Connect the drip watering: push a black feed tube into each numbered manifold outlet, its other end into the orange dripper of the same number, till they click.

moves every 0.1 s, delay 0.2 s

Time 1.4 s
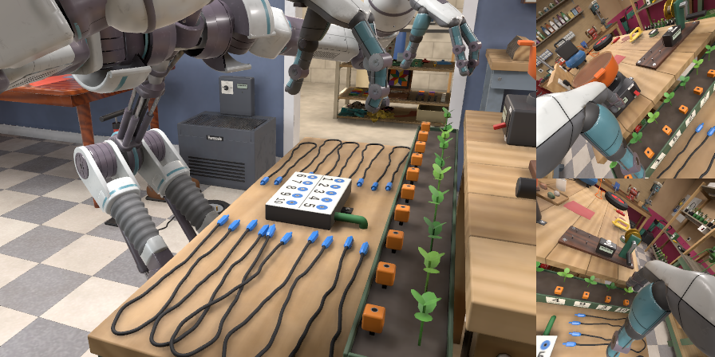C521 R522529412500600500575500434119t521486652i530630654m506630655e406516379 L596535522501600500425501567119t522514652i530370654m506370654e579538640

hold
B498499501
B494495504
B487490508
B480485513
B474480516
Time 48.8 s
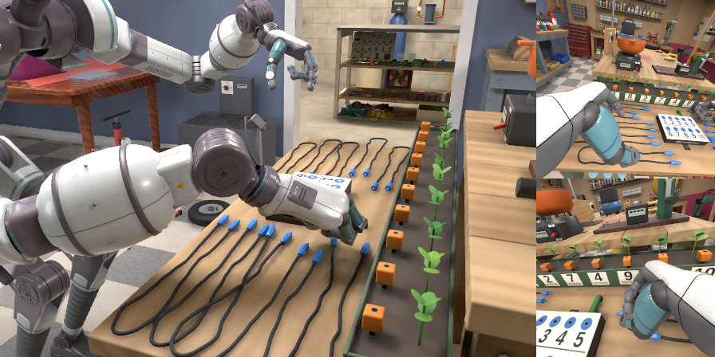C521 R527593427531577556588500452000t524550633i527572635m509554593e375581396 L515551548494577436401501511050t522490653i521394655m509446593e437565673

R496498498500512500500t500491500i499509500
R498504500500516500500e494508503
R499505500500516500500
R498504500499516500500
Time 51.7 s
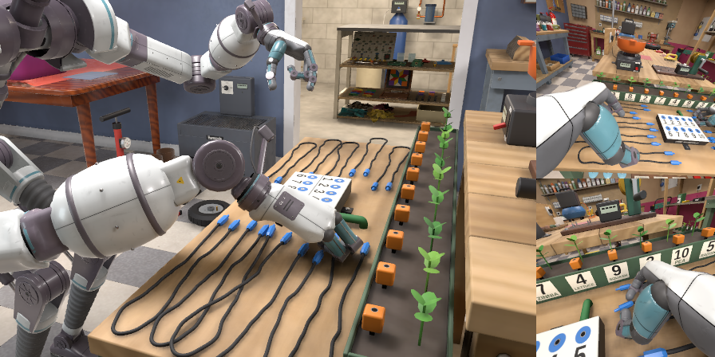C521 R528600427548577543568499427009t525537633i526579635m509554593e374589402 L515550548494577436401501511050t522490653i521394655m509446593e437565673

R500503499t499501501i500499500
Rt500503501
Rt500502499i501495498m500500499
Rt500506497i502491496m500500496
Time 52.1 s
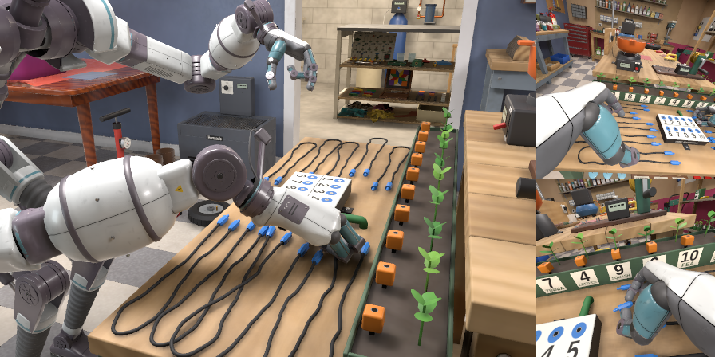C521 R528600427543576548575500433006t525539633i527576636m509554592e373586399 L514550548494577436401501511050t522490653i521394655m509446593e437565673

Rt500510495i502488495
Ri501490496m500500496
Rt500508497i501492497m500500496
R500499501t500508497i501491497m500500496
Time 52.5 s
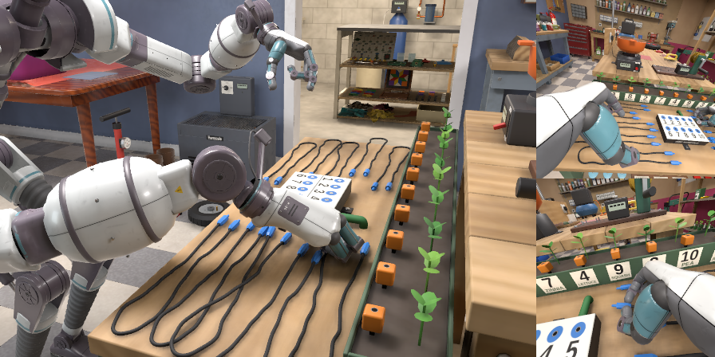C521 R528600426543576548575500434000t525542632i528570634m509554589e373586399 L515550548494577436401501511050t522490653i521394655m509446593e437565673

R500497501t500509497m500500496
R501494500t500508497m500500496
R500491500t500505498i501495498m500500496
R500489500t500504498i501496498m500500497
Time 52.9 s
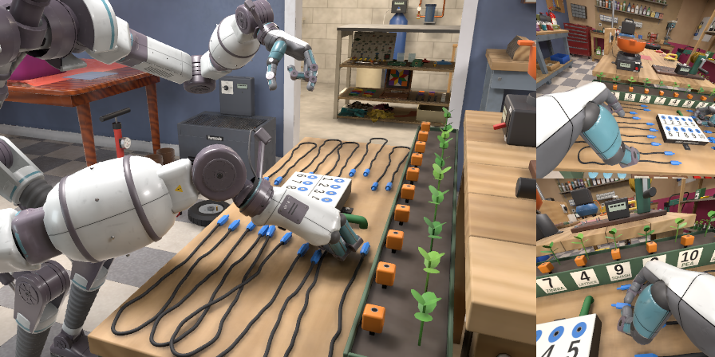C521 R528600427543576548575500434000t525543633i527569635m509554583e373586399 L515551548494577436401501511050t522490653i521394655m509446593e437565673

R500489500m500501498
R500489500m500501498
R500490500m500501499
R500493500
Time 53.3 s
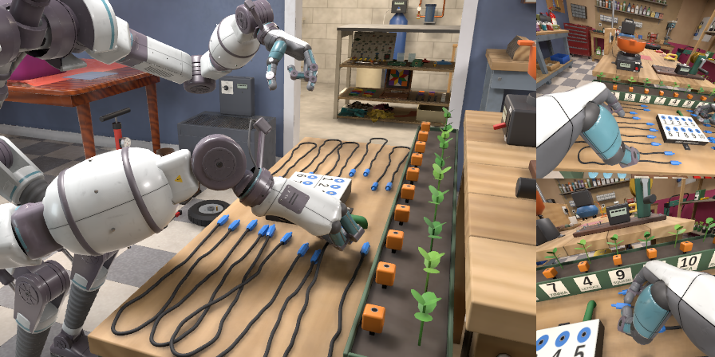C521 R528595427543576548575500434000t525543633i528569635m509555579e374585399 L515550548494577436401501511050t522490653i521394655m509446593e437565673

hold
hold
hold
R501492497496498499500i501495497
R502484494492495498500t501505498
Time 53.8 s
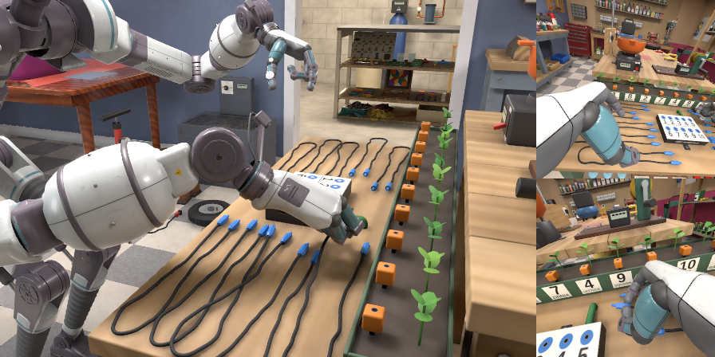C521 R528593427543576548575500434000t525543633i528569635m509556579e375584398 L515551548494577436401501511050t522490653i521394655m509446593e437565673

R504481492488492497500t501507498i501493497e503482489
R504484490485491497500
R504485489484491497500i501494497
R504487490485490497500t500506497
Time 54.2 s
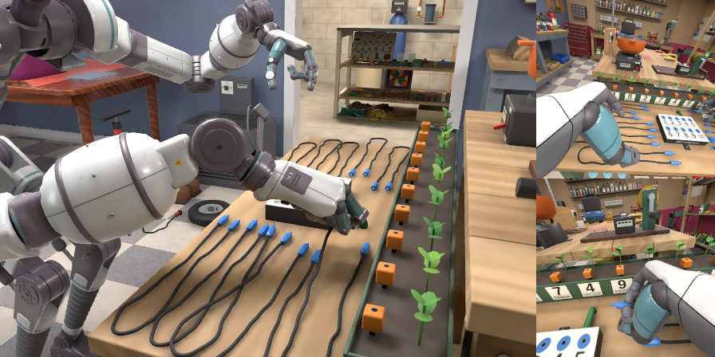C521 R529588424542580543579491439000t525543633i528569635m509556579e376580396 L515550548494577436401501511050t522490653i521394655m509446593e437565673

R504488490485490497500
R505488490484490497500
R504490492484490497500t500508497i501492496
R504489492485490496500t500507497i501493496
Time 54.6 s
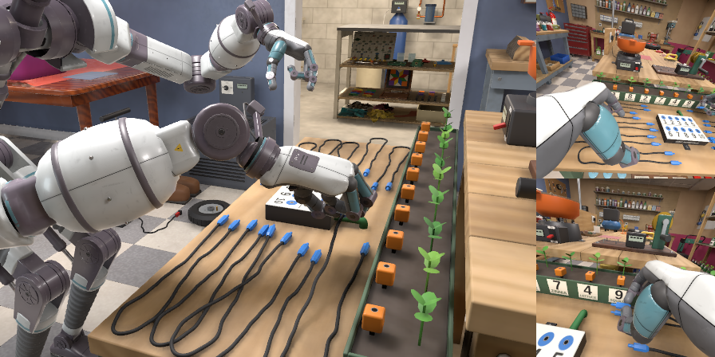C521 R531582419541587529586475455000t525543633i527569635m509556579e377573392 L515551548494577436401501511050t522490653i521394655m509446593e437565673

R504491492485491496500t501508496i502492495
R504490492485491496500t501507497i502493496
R503492494485490497500t501508496i502492496
R503491494484490497500t500506497i500494497e500484493
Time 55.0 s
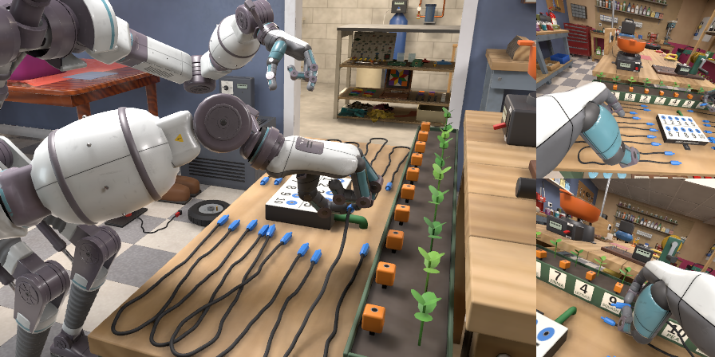C521 R533578415542590514589462476000t525543633i527569635m509556579e377567389 L515551548494577436401501511050t522490653i521394655m509446593e437565673

R503491494484490497500i500494497e500484493
R503491494485490496500e499486493
R503493495485490496500
R503492495484491497500t501507497i502492496
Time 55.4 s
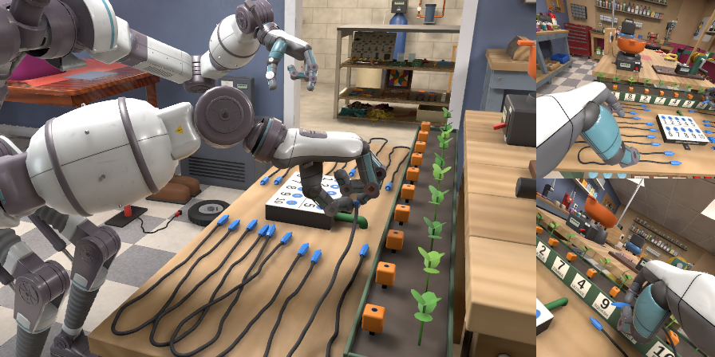C521 R534574412545589499589455499000t525543633i527569636m509556579e377561387 L515550548494577436401501511050t522490653i521394655m509446593e437565673

R503492495484491497500t500506498i501494497
R503492496485490497500t500506497
R502493495485490497500
R502493495485490497500
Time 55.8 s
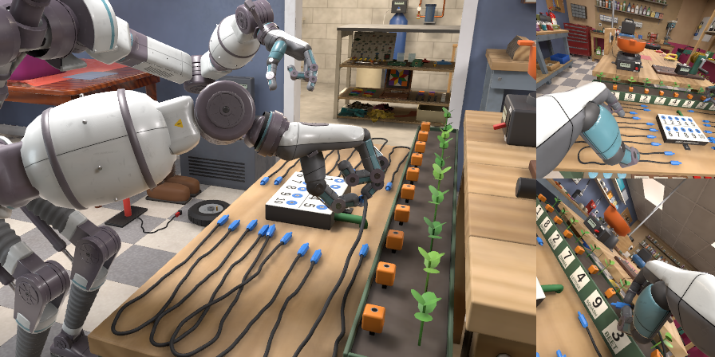C521 R536571409551585485585453522000t525543633i528569636m509556579e377556384 L515551548494577436401501511050t522490653i521394655m509446593e437565673

R502494496485490497500
R502493496484490496500
R502494495484490497500
R502495495485491497500
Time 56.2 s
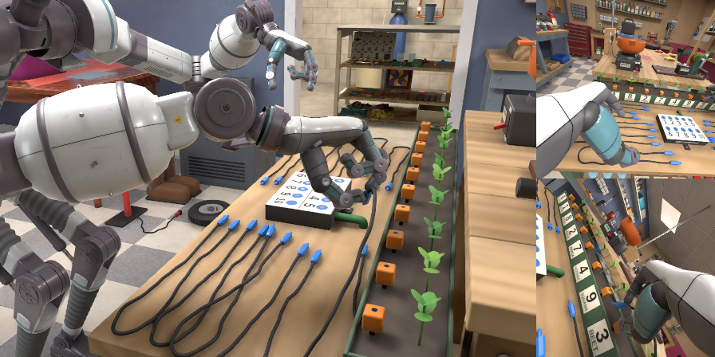C521 R537567406557578474578457545000t525543633i527569636m509556579e376551382 L515551548494577436401501511050t522490653i521394655m509446593e437565673

R503495495485491497500t500507497i501493496
R503496495485490497500t500506497
R503496493484490497500e501482496
R504497492484490497500e500482496
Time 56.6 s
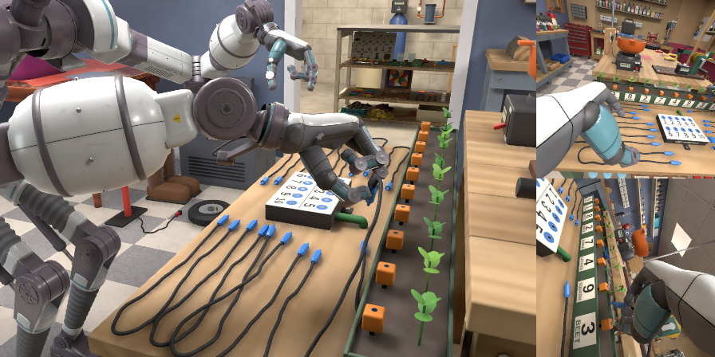C521 R539565404565567466568467565000t525543633i527569636m509556579e376545380 L515551548494577436401501511050t522490653i521394655m509446593e437565673

R506498492485490497500
R508500490486491497500
R513505487491494498500
R517509485496498499500
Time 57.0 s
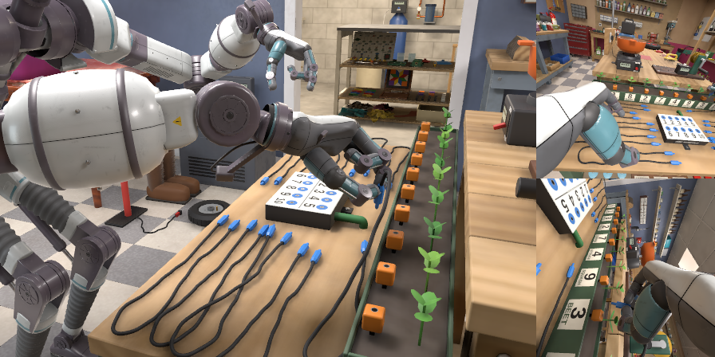C521 R541563401574556462556481580000t525543633i527569636m509556579e376539379 L515551548494577436401501511050t522490653i521394655m509446593e437565673

R512507490
hold
hold
hold
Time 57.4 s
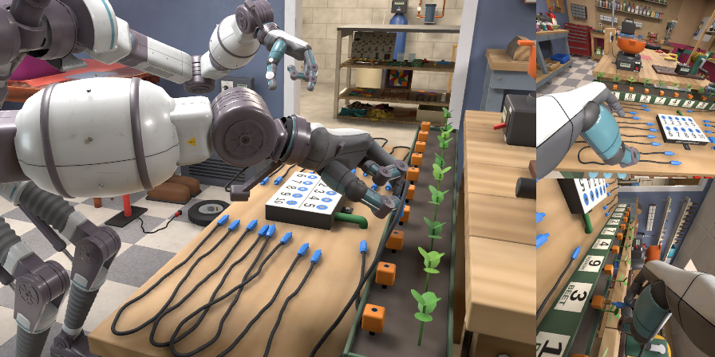C521 R547565395577551461552487585000t525543633i527569636m509556579e380539381 L515551548494577436401501511050t522490653i521394655m509446593e437565673

hold
hold
R500504501496498500500
R500506502493497500500
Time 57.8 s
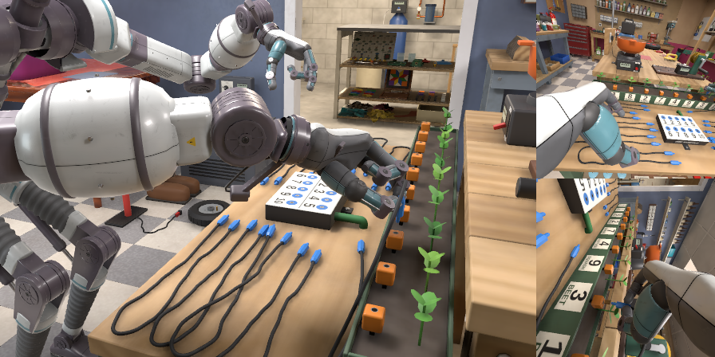C521 R546565395577551461552487585000t525543633i527569636m509556579e380539381 L515550548494577436401501511050t522490653i521394655m509446593e437565673

R499508502492497500500
R499507502493497500500
R499505501496498500500
hold
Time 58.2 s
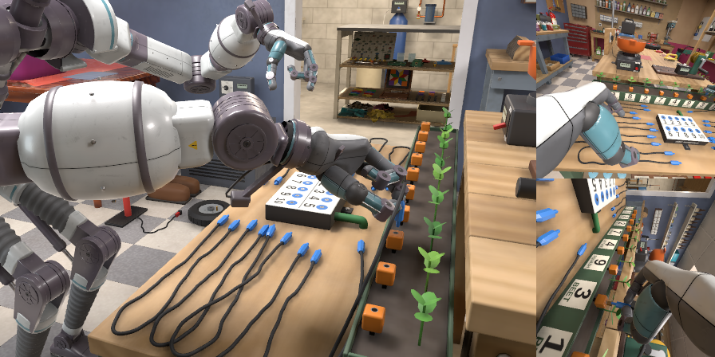C521 R546567396578547460549494587000t525543633i527569636m509556579e381540381 L515551548494577436401501511050t522490653i521394655m509446593e437565673

hold
hold
R500501500
R500502500
R499503500500501499500
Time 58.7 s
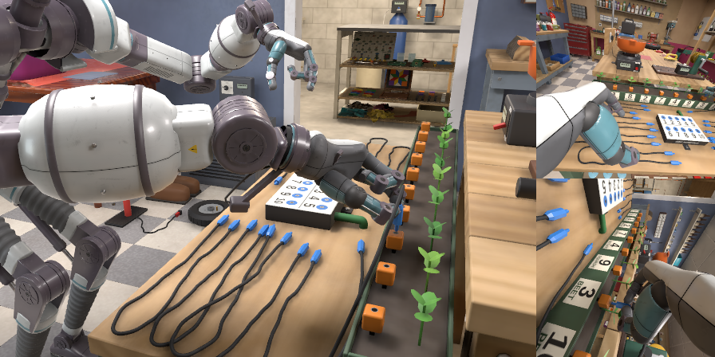C521 R546568396579546459547497588000t525543633i527569636m509556579e380540381 L515550548494577436401501511050t522490653i521394655m509446593e437565673

R499503500
R500504500500500500500
R501503500e500497500
hold
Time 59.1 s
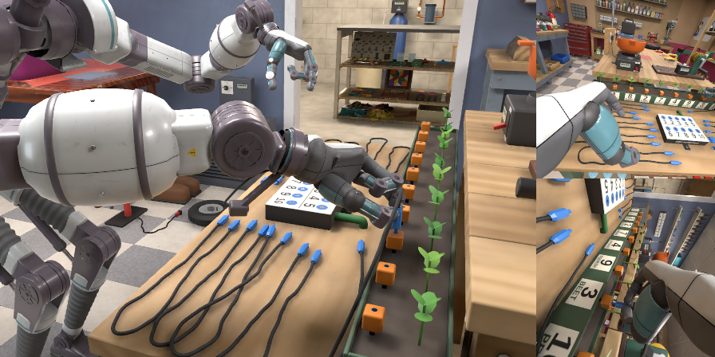C521 R546570396579545459548496588000t525543633i527569636m509556579e380541381 L515550548494577436401501511050t522490653i521394655m509446593e437565673

R500502500t501507497i502492496
Rt501506498i502494497
Rt501507497i502492496
Rt501510496i501490494
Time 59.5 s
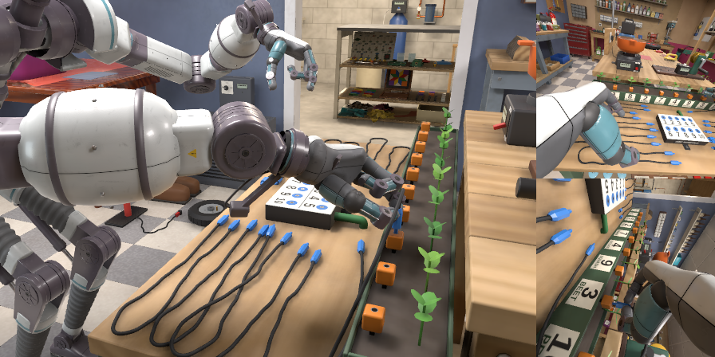C521 R546570396579545459548496588000t525543633i528569636m509556579e380540381 L515550548494577436401501511050t522490653i521394655m509446593e437565673

Rt502515493i502485491
R500502500501500500500t503518491i504482489
R500503500t503520489i504480487
R500503500502500500500
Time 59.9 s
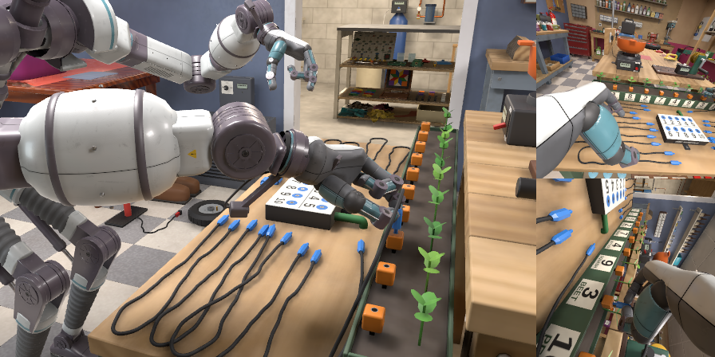C521 R546570396579545459548496588000t524543633i527569636m509556579e380540381 L515550548494577436401501511050t522490653i521394655m509446593e437565673

R500505499503500500500
R500507499504500500500i504480486
R500507499503500500500
hold
